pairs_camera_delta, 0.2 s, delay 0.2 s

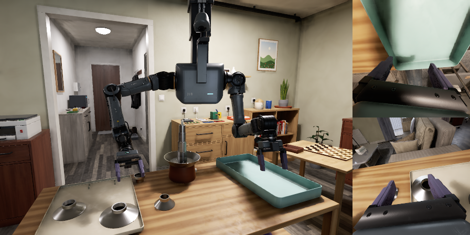R -186 236 752, 35 54 -77, -93 6 -37, 85. L 449 230 844, 7 98 -16, 100 -6 4, 94. Base. Camera 473, 0 -99 -14

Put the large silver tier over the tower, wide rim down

R: position x=-31 y=+61 z=-37 rotation rx=+6.1 ry=+13.7 rz=+4.1 | L: position x=+0 y=+0 z=+0 | base forward=+0 left=+0 turn_left=+0.0
